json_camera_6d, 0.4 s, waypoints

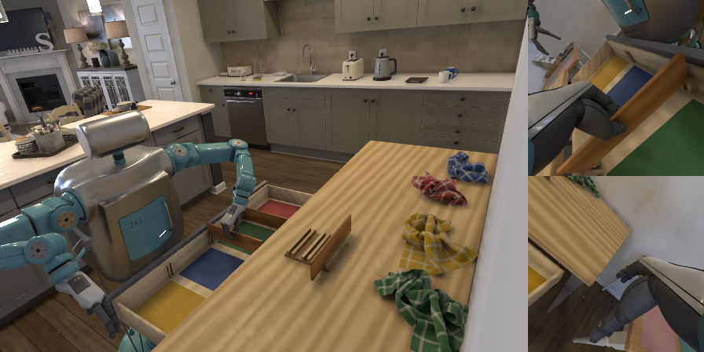R -402 358 832, 11 90 43, 81 17 -56, 96, tips 15 -12 123, 21 106 124, 4 106 125. L -124 242 1361, 13 89 44, 62 -42 67, 3, tips 15 -36 124, 21 -55 126, 4 -54 125. Base. Camera 1616, -11 -90 -43
{"right": {"position": [-0.402, 0.358, 0.832], "rotation": [0.574, -0.407, 0.711, 0.812, 0.168, -0.559], "gripper": 0.096, "thumb": [0.015, -0.012, 0.123], "index": [0.021, 0.106, 0.124], "middle": [0.004, 0.106, 0.125]}, "left": {"position": [-0.124, 0.242, 1.361], "rotation": [-0.775, -0.189, 0.603, 0.619, -0.417, 0.666], "gripper": 0.003, "thumb": [0.015, -0.036, 0.124], "index": [0.021, -0.055, 0.126], "middle": [0.004, -0.054, 0.125]}, "base": [0.000, 0.000, 0.000]}

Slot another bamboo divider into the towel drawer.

{"right": {"position": [-0.402, 0.358, 0.832], "rotation": [0.574, -0.407, 0.711, 0.812, 0.168, -0.559], "gripper": 0.096, "thumb": [0.015, -0.012, 0.123], "index": [0.021, 0.106, 0.124], "middle": [0.004, 0.106, 0.125]}, "left": {"position": [-0.124, 0.252, 1.365], "rotation": [-0.776, -0.189, 0.601, 0.618, -0.416, 0.667], "gripper": 0.000, "thumb": [0.014, -0.049, 0.120], "index": [0.021, -0.047, 0.123], "middle": [0.004, -0.047, 0.122]}, "base": [0.000, 0.000, 0.000]}
